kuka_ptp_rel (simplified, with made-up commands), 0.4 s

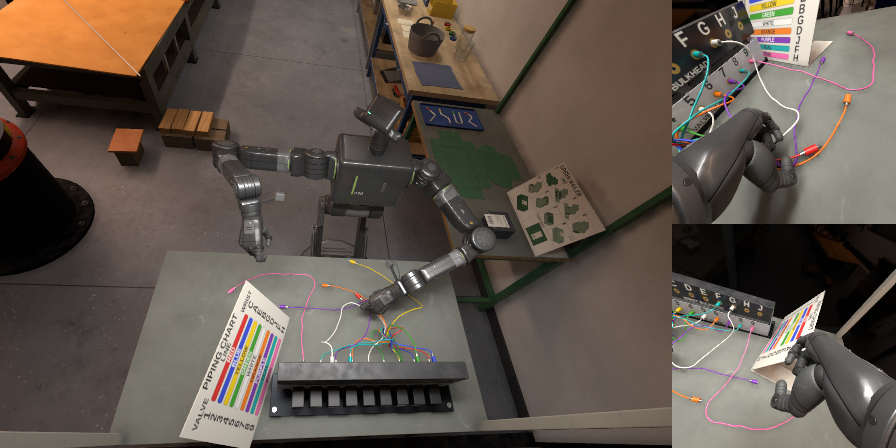R joints 112 95 -85 122 93 -72 46, 374 -372 1163, 7 36 -93, 98 -17 0, 15, tips 17 26 106, 17 68 108, 7 43 74, -10 40 66, -22 39 60. L joints 77 38 -98 100 84 -35 20, 427 17 892, -26 -24 -94, -68 73 0, 15, tips 17 -26 106, 17 -67 108, 7 -44 74, -10 -41 66, -22 -40 59. Torso joints 337. Base. Camera 865 -300 2057, -56 14 -81, 3 99 15

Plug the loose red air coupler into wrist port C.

R: GRIP(14.8)
L: PTP_REL {A1 -0.84, A2 -0.69, A3 -0.64, A4 1.05, A5 -3.57, A6 0.75, A7 3.41}
L: GRIP(15.0)
